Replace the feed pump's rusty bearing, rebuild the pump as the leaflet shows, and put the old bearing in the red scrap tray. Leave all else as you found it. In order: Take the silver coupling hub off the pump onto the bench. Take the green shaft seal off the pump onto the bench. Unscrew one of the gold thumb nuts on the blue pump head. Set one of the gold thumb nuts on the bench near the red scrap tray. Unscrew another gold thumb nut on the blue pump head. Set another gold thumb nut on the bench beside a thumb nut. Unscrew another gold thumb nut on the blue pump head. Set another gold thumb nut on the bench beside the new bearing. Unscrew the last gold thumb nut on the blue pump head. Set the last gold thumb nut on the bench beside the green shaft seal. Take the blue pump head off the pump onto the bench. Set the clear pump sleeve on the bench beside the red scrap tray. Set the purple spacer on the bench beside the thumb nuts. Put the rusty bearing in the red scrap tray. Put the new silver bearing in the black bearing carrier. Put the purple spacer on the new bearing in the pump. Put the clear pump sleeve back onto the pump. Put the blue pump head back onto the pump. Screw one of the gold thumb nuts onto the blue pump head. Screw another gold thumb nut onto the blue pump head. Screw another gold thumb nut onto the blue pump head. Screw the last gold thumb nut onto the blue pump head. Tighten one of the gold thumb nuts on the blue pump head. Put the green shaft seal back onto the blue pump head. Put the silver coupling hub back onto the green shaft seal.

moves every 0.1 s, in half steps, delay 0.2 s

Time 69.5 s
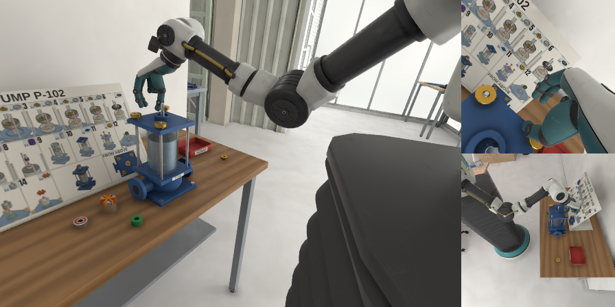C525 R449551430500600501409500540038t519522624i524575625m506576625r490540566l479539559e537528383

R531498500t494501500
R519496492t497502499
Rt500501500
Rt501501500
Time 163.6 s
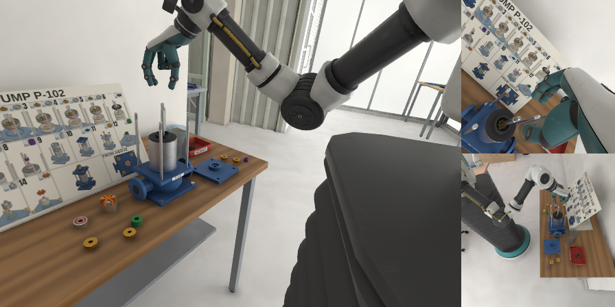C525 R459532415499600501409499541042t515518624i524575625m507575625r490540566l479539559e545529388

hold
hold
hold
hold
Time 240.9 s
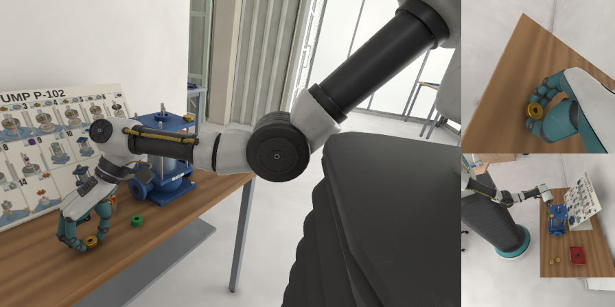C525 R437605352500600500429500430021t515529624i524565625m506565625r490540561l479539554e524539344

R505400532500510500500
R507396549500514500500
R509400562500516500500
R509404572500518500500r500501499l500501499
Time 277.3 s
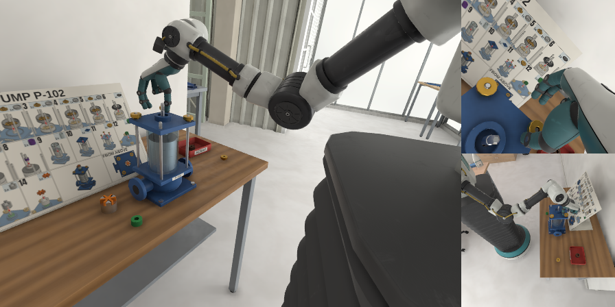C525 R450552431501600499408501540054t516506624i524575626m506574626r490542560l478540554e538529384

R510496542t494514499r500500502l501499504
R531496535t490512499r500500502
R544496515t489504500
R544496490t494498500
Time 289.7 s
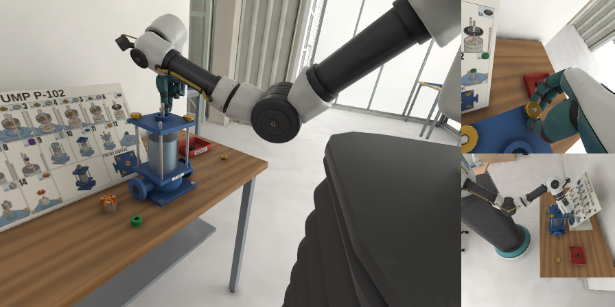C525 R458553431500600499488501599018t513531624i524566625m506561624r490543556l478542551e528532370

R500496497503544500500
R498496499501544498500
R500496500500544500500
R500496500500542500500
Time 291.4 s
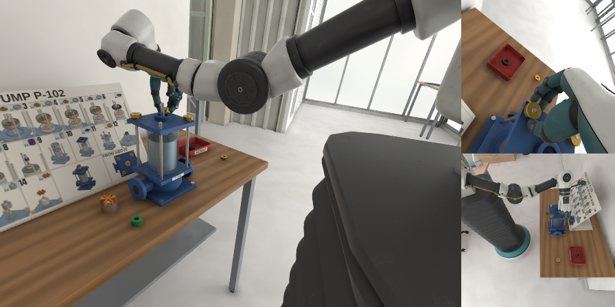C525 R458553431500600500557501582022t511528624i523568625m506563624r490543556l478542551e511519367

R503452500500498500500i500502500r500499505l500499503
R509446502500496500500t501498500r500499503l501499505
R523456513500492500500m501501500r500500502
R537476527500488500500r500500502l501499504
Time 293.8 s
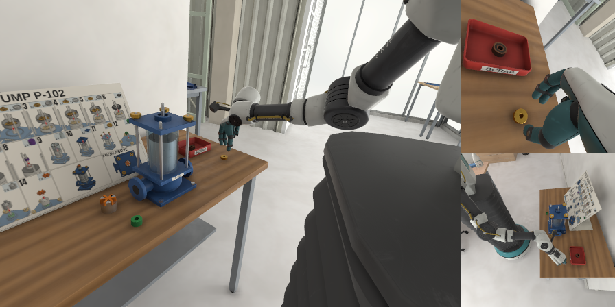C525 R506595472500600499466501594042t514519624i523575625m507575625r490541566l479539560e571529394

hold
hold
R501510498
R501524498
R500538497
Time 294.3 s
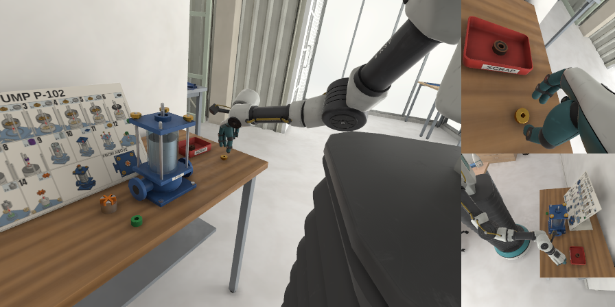C525 R505596472500600499466501594042t514519624i523575625m507575625r490541566l479539560e570530393

R498540499503498500500
R500534497
R500520497
R501508496
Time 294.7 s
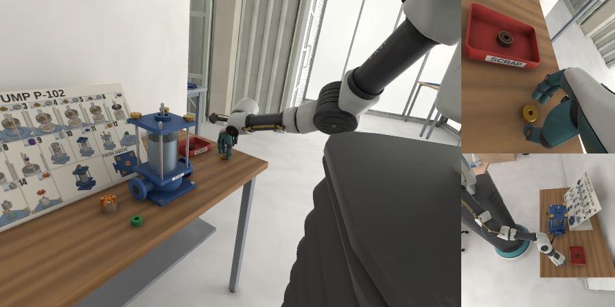C525 R505605473500600500465500594042t514519624i523575625m507575625r490541566l479539560e565532390

hold
R503498497t501500500
hold
hold
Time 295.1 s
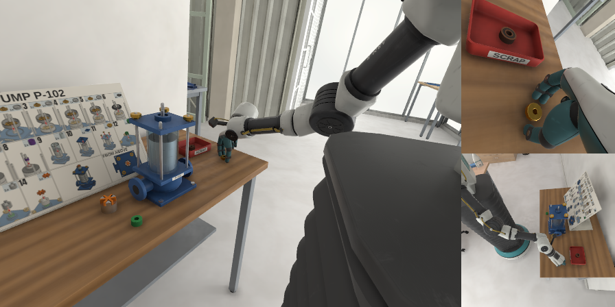C525 R505607473500600500465500594041t515519624i523575625m507575625r490541566l479539560e562533389

Rt500511500i500489500m500488500
hold
Rt500511500i500488500m500488500
Rt500510500i500495500
Rt500501500i500499500m500499500
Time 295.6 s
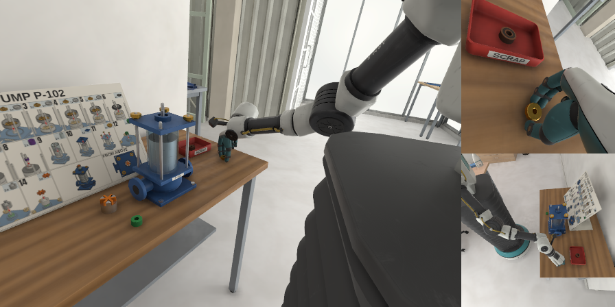C525 R505607472500600500465500594027t515525624i523567625m507566625r490541566l479539560e562533389

Rt501507498i500498499m499498499r500500499l500500499
Rt501512496i499494498m499495497r500500497l501500497
R501498498t501515495i499493497m499494497
R501486498t501514496i499493498m500495498r500500497l501500497
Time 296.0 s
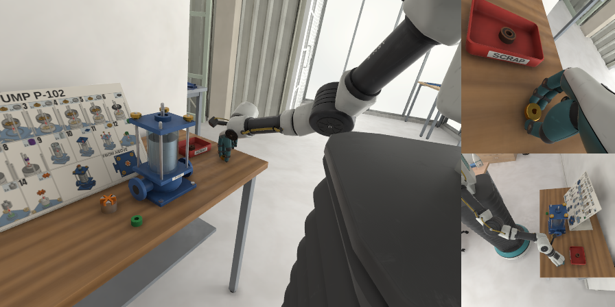C525 R505607473500600500465500594023t515526625i524564626m507563626r490541565l479539560e562532389

R500468497t501515496i499491498m500494498r500500497
R497444497500494500500t501512497i499492498m500495498l500500498
R493428492500486500500t501510498m500496499r500500497l500500498
R485412483500476500500l500501498
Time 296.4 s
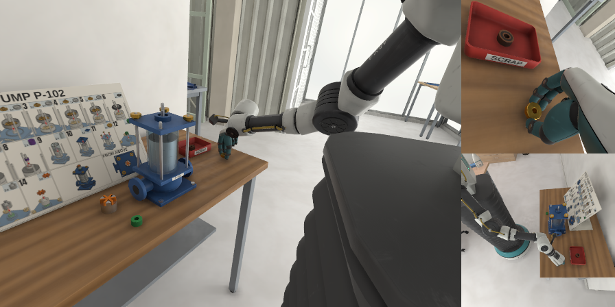C525 R505603473500600500465500594020t515528624i524564626m506562625r490541561l479539556e564532390

R476406473500468500500t501513497m500495498r500501497l500501498
R468410466500464500500t502515496i498492498l500501498
R465416461500460500500i498491498m500494498l500501498
R463424457497460500500r499501499
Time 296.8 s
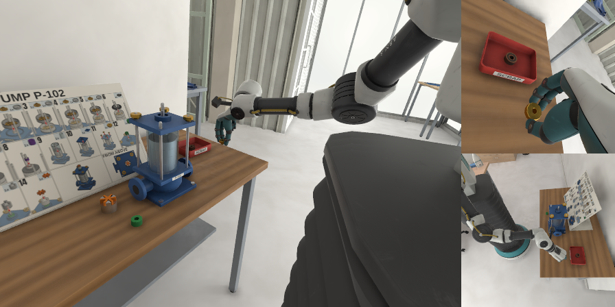C525 R502587469500600501449499586020t514528624i524564625m506561625r491541558l479540553e576526396

R463430457497458500500i499491497r499501499l500501499
R464438458499460502500
R467440458500460500500
R468442456500460500500
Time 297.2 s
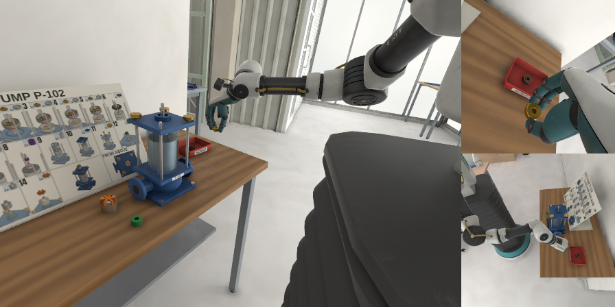C525 R495573461500600500427500568020t515528624i524564626m506561625r490542556l478542551e582517403

R468444456500458500500
R467448455499458502500
R468450456499460502500
R470452455500460500500
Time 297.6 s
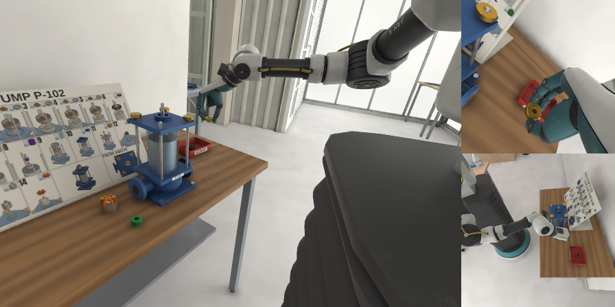C525 R488562453500600501411500545020t515528624i524564625m506561625r490542556l478542551e583508408

R469454452500460500500
R469456449498460499500t501513497i498492498m500496498r500501499
R470456448498460499500t501510498i498493498m500497499
R472456449500460500500
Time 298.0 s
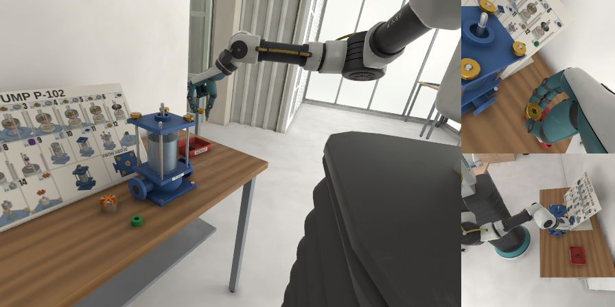C525 R482554444500600501402500519020t515528624i524564625m506561625r490542556l478542551e581504410

R472458446499460502500
R473460445499460502500t501512497
R471462440500460500500
R471462438500460500500
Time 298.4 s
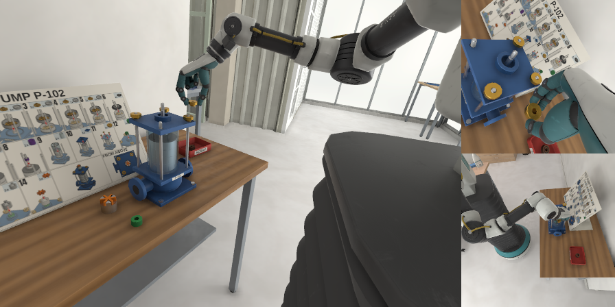C525 R476546434500600500400500491020t515527624i523564626m506561625r490543556l478542551e576506410

R470464435498460499500
R471466431498460499500
R471470425500462500500
R473478419500462500500t502511497
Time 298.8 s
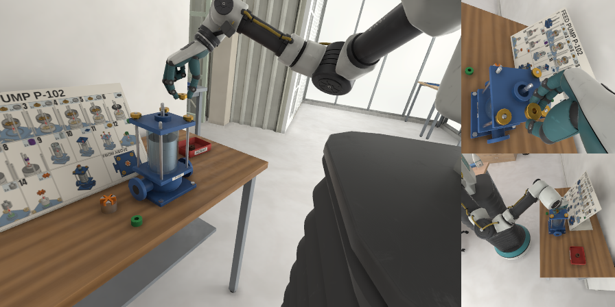C525 R470539421500600500407500463020t515528624i523564626m506562625r490543556l478542551e565512406

R474488417500464500500
R478508426500470500500
R483526435500474500500t501511498
R491540457498480499500
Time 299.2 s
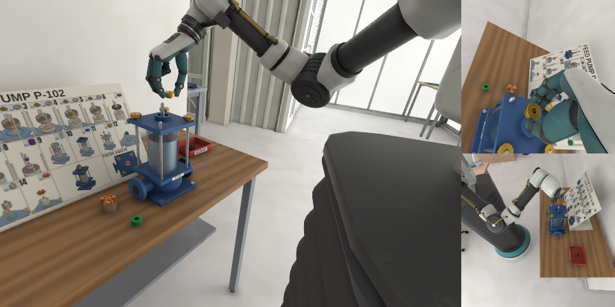C525 R465536408500600500418500443020t515528624i523564626m506562625r490543556l478542551e552519400

R497542475498484499500
R500534490500490500500
R501522496
R501510498
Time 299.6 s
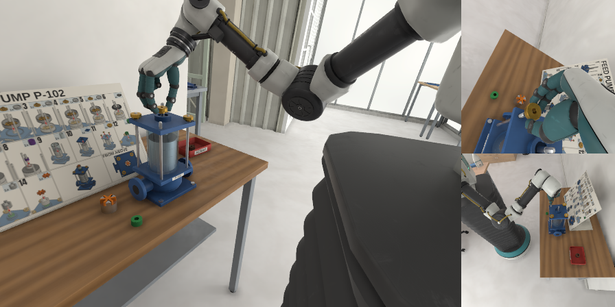C525 R463544398500600500429500430020t515528625i523564626m506561625r490543556l478542551e547525392

hold
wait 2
R500500497
R497504497498500499500
R497508497
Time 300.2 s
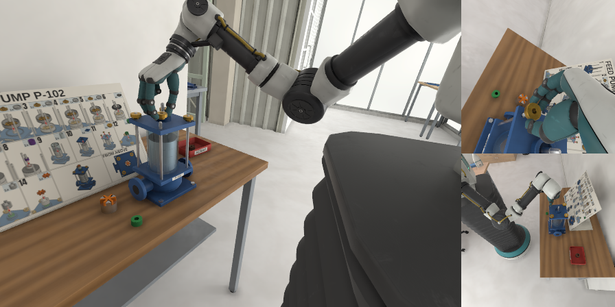C525 R463547398500600500429500429020t515528625i523564626m506561625r490543556l478542551e547527391

R497508497
R500510497
R503512497
R503512497
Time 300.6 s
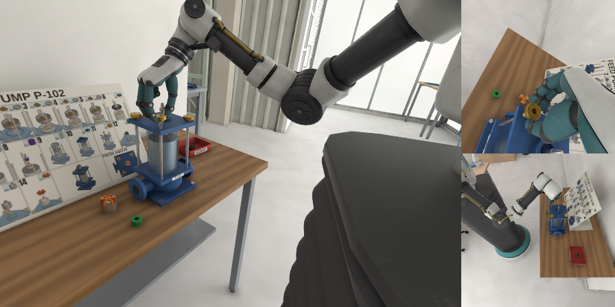C525 R462549398501600499429500429020t515528625i523564626m506561625r490543556l478542551e546527390

R501510498501508498500
R501504498501544498500
R503500497501586498500
R503498497503608500500t500512497i499492498
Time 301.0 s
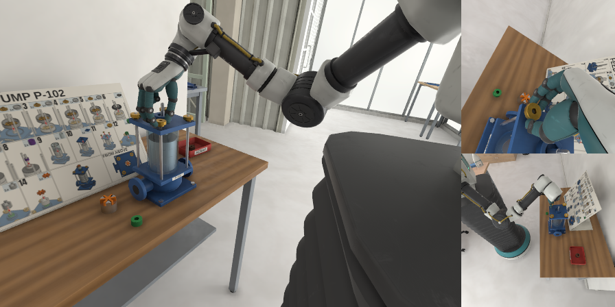C525 R462551398501600499429500430020t515528625i523564626m506561625r490543556l478542551e547528389

R501498496502606501500t501514496m500496498
R500498497502570501500t502515496i499491498m500495498
R500498497500532500500
Rt505515496i499492497
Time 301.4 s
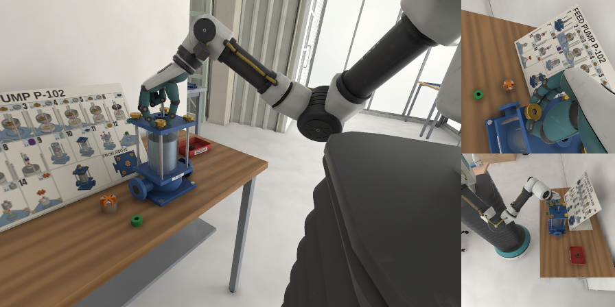C525 R462552398501600499401501488020t513528625i524563625m506562625r490543556l478542551e555536384

hold
hold
R498498496500498500500t502508498i499496499m500497499
Rt499500500i500500501m500501500
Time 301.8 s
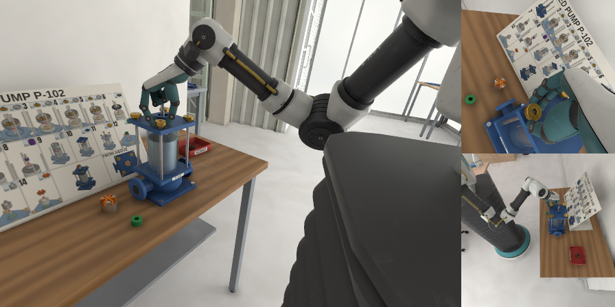C525 R462552398501600499400501502020t513528624i524563625m507561625r490543556l478542551e555538381

R488498496502500501500t499498500i500502500m500502500
R479496494t500497500i500504500m500505500
R474496481t501492499i500511500m500512500r500499502l500499501
R473496470t503495499i500510500m500511500r500497503l501497503
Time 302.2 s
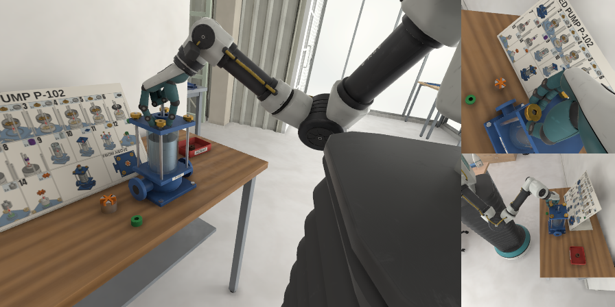C525 R462552398501600499400501501024t512524625i524564626m506562625r490543556l478542551e554538380

R465498474t505499499r500498506l501498505
R458496489t506505500r500499504l500499503
R460496511t504509500l500500502
R472496531t501511499r500500502l500500502
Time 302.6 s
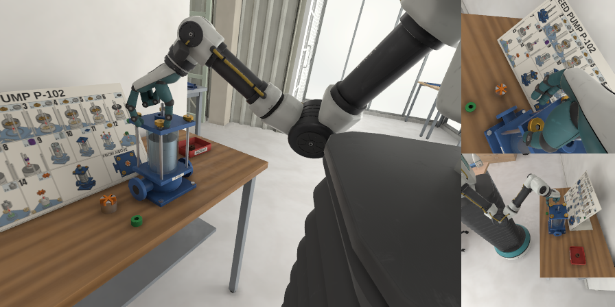C525 R457552394501600499400501501050t513509624i524574625m507574625r490540559l479539554e547540373

R494498542t497510499
R514498543t492507499r500500502l501500502
R534498528t491501500r500500502
R545498508t492496501r500500502l500500502
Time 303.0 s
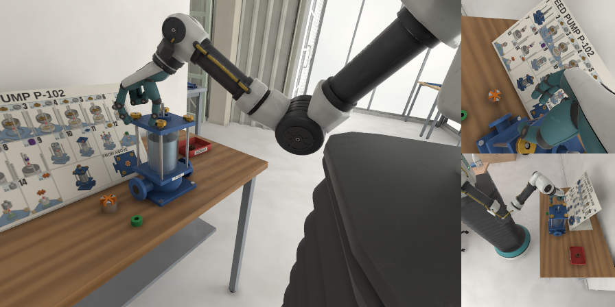C525 R451552398500600499400500502039t523521623i524575625m507575625r490540563l478539557e541538374

R543498486t494492502r500500502l500500502
R530498465t499489502
R508498455t502489502
R487498456t506492501
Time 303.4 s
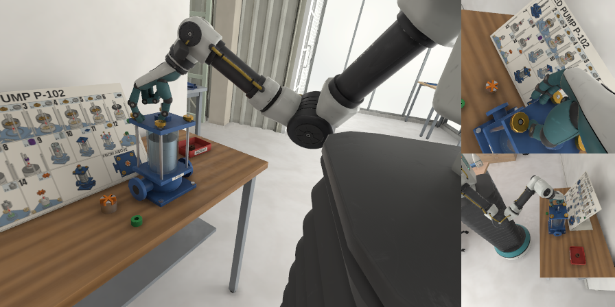C525 R457552402500600500400500502033t512527622i524575625m507575625r490540565l478539559e550537380

R468496469t508498501
R459498487t508504501
R462498513t506508500
R472496531t502511500
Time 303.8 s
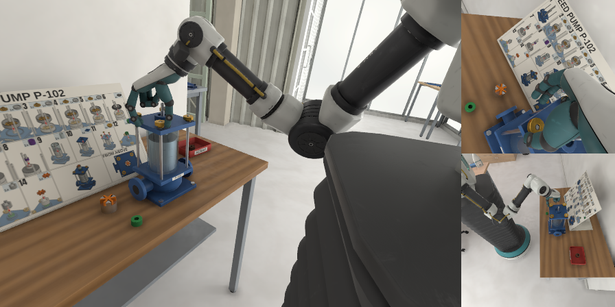C525 R457552394501600500400501501052t512508624i524575625m507575625r490540566l479539560e547540373

R492496542t498510499
R513496544t493509499
R534498531t491503500
R545500511t489497501
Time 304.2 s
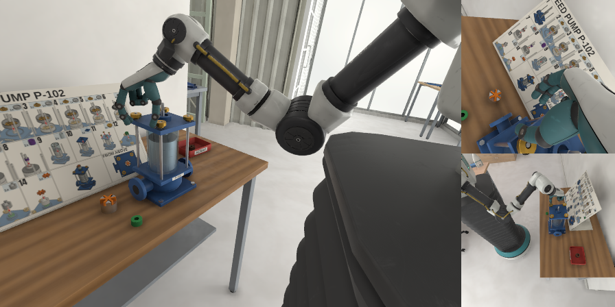C525 R451552398500600499400500502041t526518624i524575625m507575625r490540566l479539560e541538374

R544500484t491491501
R533498465t495486502
R509496454t500487501
R485496455t505491501
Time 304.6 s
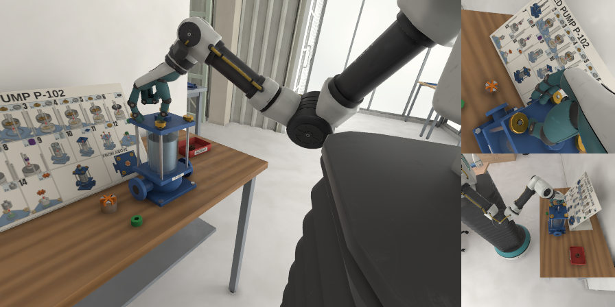C525 R457552402500600500400500502032t511527623i524575625m507575625r490540566l479539560e550537380

R467496471t507497501
R458498489t508503501
R462498513t506508500
R472498531t502512500
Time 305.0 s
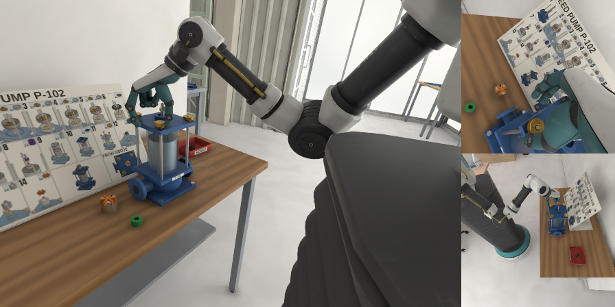C525 R457552394501600500400501501053t510507624i524575625m507575625r490540566l479539560e547540373

R493496543t497513499
R513496544t492512499
R533498532t490506500
R545500511t488498500
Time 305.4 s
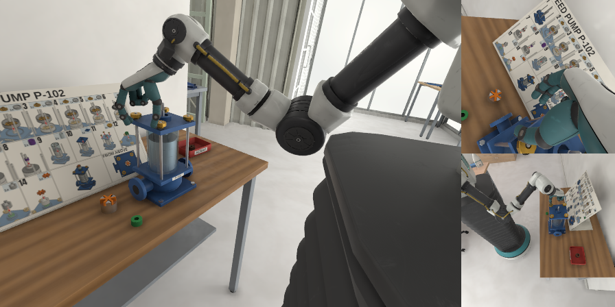C525 R451552397501600499400501502044t527516624i524575625m507575625r490540566l479539560e542538374

R543500486t491492501
R530498465t495487502
R508496455t500488502
R488496454500500500500t505491501
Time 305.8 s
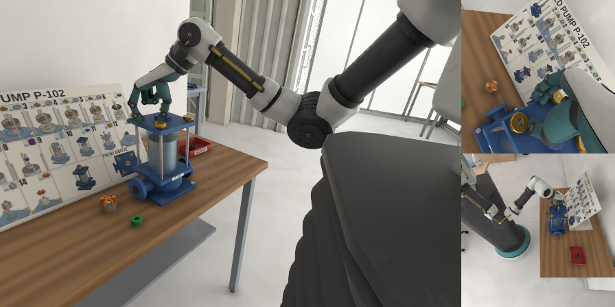C525 R457552402500600500400500502032t511527622i524575625m507575625r490540566l479539560e550537380

R468496469t508496501
R459498487t510503501
R460498511t508509500
R470498530t503513500
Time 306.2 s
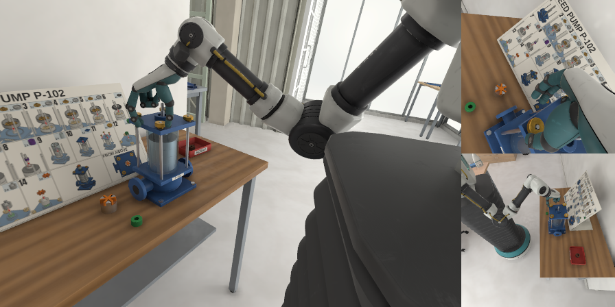C525 R457552394500600500400500501053t509507624i524575625m507575625r490540566l479539560e547540373

R492496542t498514499
R513496544t493510499
R533496532t491504500
R544498510t490497501
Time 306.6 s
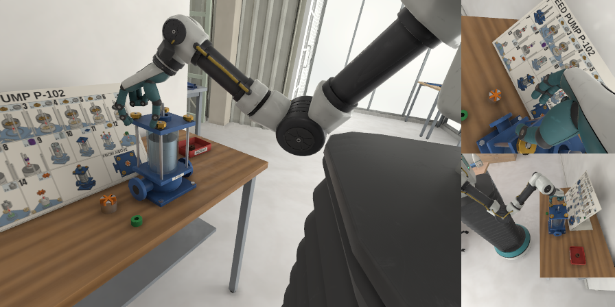C525 R451552396501600499400501502045t526514624i524575625m507575625r490540566l479539560e542538374

R544498484t492492501
R530498465t496488502
R508498455t500487502
R488498454t506491501
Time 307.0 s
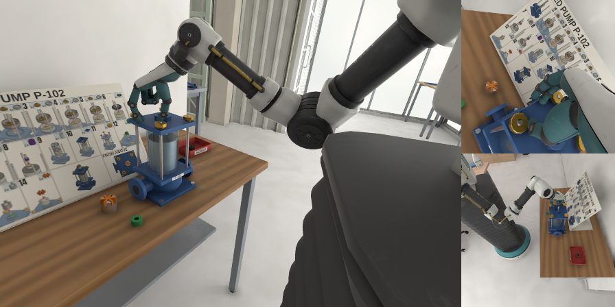C525 R457552402500600500400500502032t511528623i524575625m507575625r490540566l479539560e550537380

R470496468t509497501
R459496487t510503501
R459496513t507508500
R471498533t502511500
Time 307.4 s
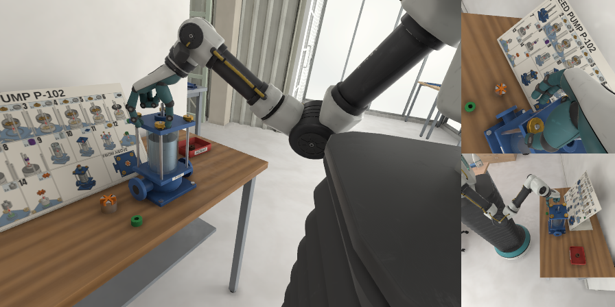C525 R457552394500600500400500501052t511508624i524575625m507575625r490540566l479539560e547541373

R494498542t498511499
R514496543t493510499
R532498536t489509500
R547498525t484503501
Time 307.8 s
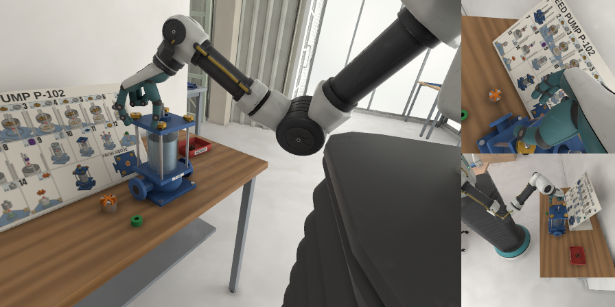C525 R451552397501600499400501502047t529513624i524575625m507575625r490540566l479539560e542538374

R556496501t479497502
R558496485t475488503
R545496485t474478504
Rt475470504
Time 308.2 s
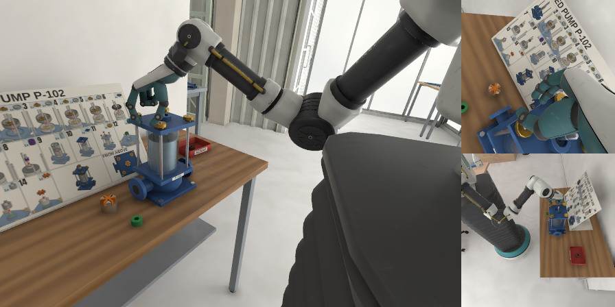C525 R457552399499600499400499503022t535538620i524575625m507575625r490540566l479539560e551538379

Rt472472501
Rt492493500
Rt506504501
Rt511507501
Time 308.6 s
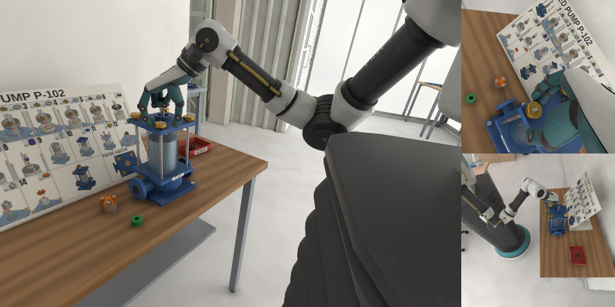C525 R464552398500600500400500502047t506513623i524575625m507575625r490540566l479539560e557538381

Rt508505501
R499496494t504503500
R498496493
hold
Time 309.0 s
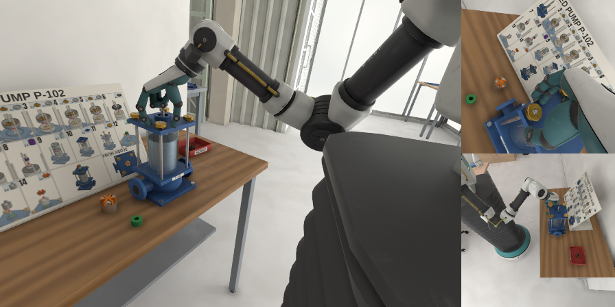C525 R463552398500600500400500502043t513517624i524575625m507575625r490540566l479539560e556538381

hold
R500496497
hold
hold
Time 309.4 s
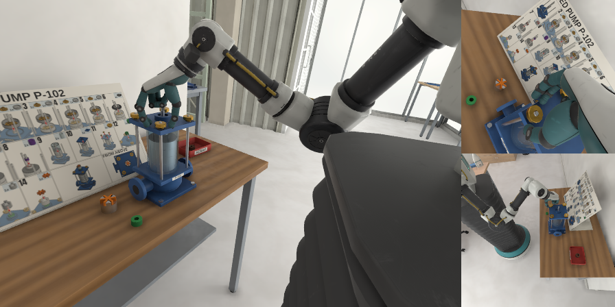C525 R462552397500600500400500502041t515519624i524575625m507575625r490540566l479539560e555539380

R501500498
R501500498500492500500
R501500498500466500500
R501498498500438500500
R501498498500420500500
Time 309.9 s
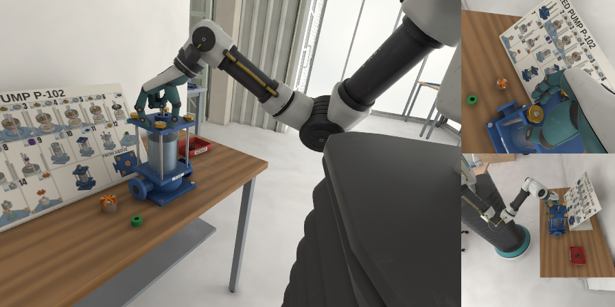C525 R462553397500600500400500497041t515519624i524575625m507575625r490540566l479539560e555539380

R500496497499420502500
R498494496499446502500
hold
hold
